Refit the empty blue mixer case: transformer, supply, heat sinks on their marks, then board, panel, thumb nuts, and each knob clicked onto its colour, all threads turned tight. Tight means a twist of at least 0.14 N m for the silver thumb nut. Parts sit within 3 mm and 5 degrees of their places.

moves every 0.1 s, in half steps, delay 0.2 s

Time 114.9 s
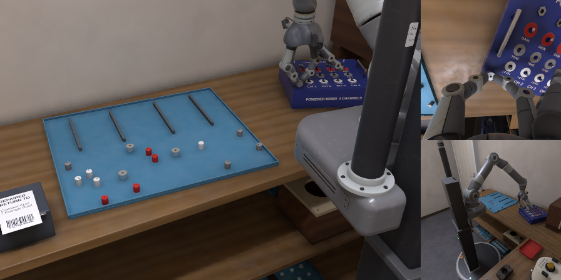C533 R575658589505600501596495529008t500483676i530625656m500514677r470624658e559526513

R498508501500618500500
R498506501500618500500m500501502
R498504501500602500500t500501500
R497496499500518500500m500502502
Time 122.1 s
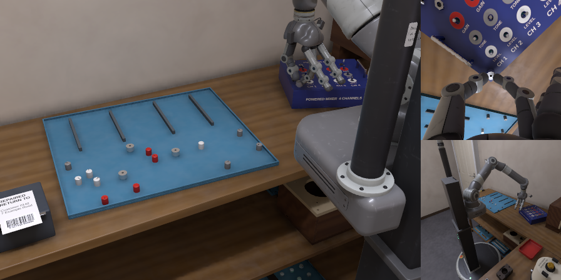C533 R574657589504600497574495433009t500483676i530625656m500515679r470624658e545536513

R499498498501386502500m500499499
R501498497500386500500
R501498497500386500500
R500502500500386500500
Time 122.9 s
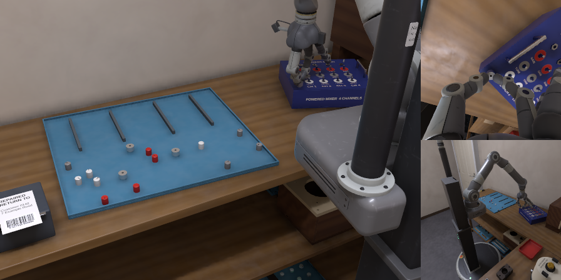C533 R575658589503600504553495585007t500484676i530625656m500514678r470624658e566523513

R497512499498610501500t500499500
R497512499498618501500m500501501e434534499
R500510500497618499500e435538501
R498510501499618498500
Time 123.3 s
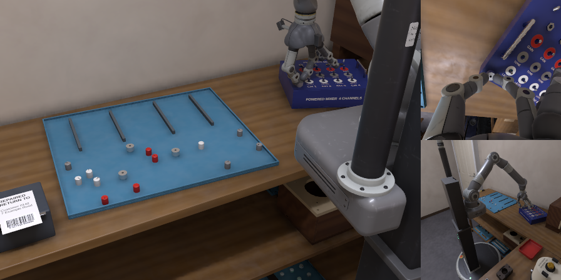C533 R575658589504600503587495549007t500483676i530625656m500514677r470624658e563524513

R498510501500618500500
R500510500500618500500m500502502
R498510501500618500500
R498506501500602500500t500501500
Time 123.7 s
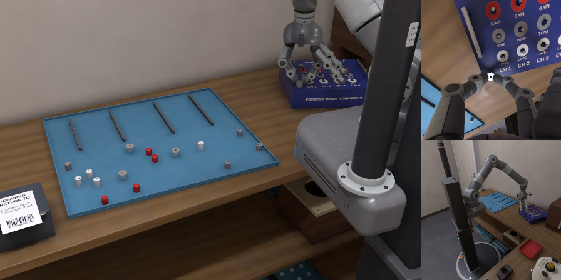C533 R575658589504600499593496463008t500483676i530625656m500514677r470624658e550532513

R497498499500520500500
R497492499500432500500m500503502
R499492498500394500500m500502502
R500494500500386500500m500500501
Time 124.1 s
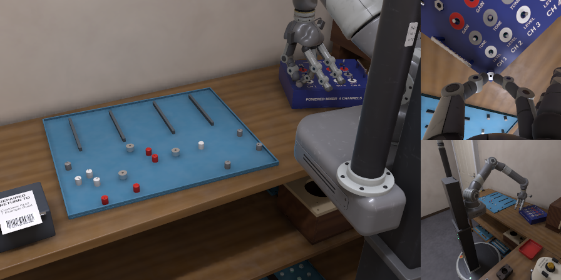C533 R574658589504600497573495432009t500483676i530625656m500515678r470624658e544537512

R499498498498384501500m500499499
R499500498500386500500m500498498
R502500499500386500500
R502500499500386500500
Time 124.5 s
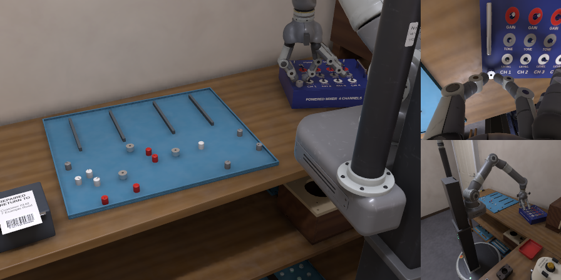C533 R574657589505600501599495514009t500483676i530625656m500515679r470624658e554528512

R502508499500386500500
R502514499498404501500
R500512500498486501500
R497512499500572500500m500501501
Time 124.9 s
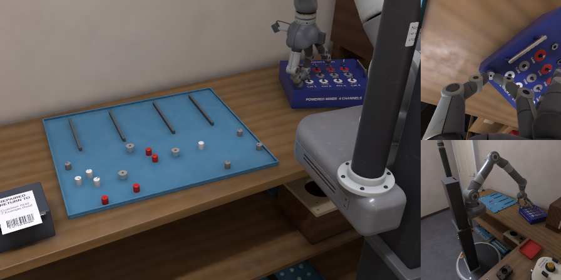C533 R575658589503600504553495585007t500483676i530625656m500514677r470624658e566523513

R497512499500610500500
R497512499500618500500
R500512500498620501500
R498510501498618501500m500501502
